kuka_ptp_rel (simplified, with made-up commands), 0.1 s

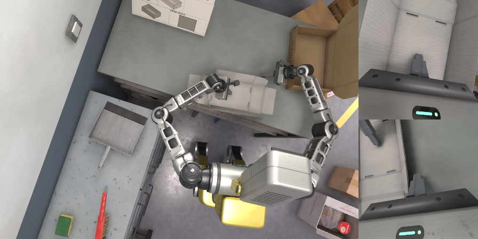R joints 71 32 -73 58 -70 71 -69, 577 -125 37, 4 64 -76, 100 -6 0, 0. L joints 63 34 -70 92 -90 69 -44, 464 44 18, -2 -55 -84, -100 6 -2, 0. Torso joints 395. Base. Camera 197 297 1256, 7 0 -100, 11 -99 1

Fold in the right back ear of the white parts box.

R: PTP_REL {A1 0.35, A2 2.72, A3 -1.92, A4 4.87, A5 0.94, A6 -1.85, A7 1.95}
L: GRIP(0.1)
